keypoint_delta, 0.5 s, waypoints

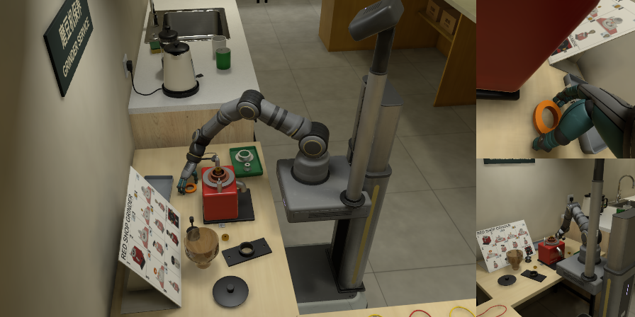R -221 1237 1372, 0 100 0, -63 0 -77, 68, tips 13 -1 105, 20 80 105, 5 79 105. Base. Camera 1252, -1 62 78, 100 1 0

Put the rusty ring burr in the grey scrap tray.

R500479500503499504496499495t500497500i500503500m500503500 B500500500
